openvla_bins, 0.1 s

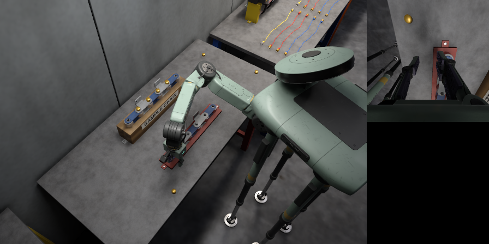R -34 173 1293, 1 57 82, -80 -49 35, 40. Base. Camera 1259, 0 -58 -81

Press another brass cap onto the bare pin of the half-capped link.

126 145 123 128 128 128 86 128 128 128
